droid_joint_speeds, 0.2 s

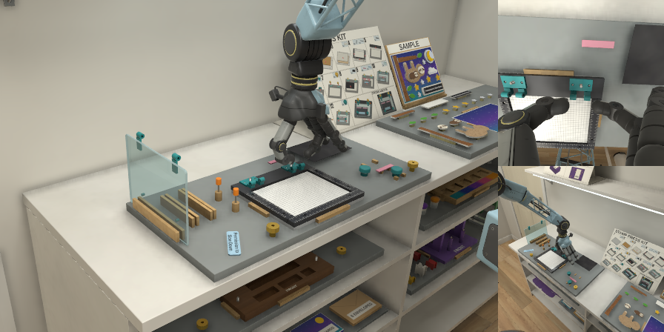R joints -35 45 -23 97 24 44 74, 717 228 918, -2 0 -100, 28 -96 -1, 36, tips 0 -31 158, 30 122 159, 0 28 160, -30 122 159. Torso joints 540. Base. Camera -283 802 1439, 83 -37 -43, -39 -92 3

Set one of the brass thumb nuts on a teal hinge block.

[0.02, -0.01, 0.02, 0.02, 0.01, -0.03, -0.04, 0.76, 0.000, 0.005, 0.000, 0.000, 0.000, 0.000, 0.000, 0.000, 0.000, 0.000, 0.006, 0.000, 0.000, 0.000, 0.000, 0.00]
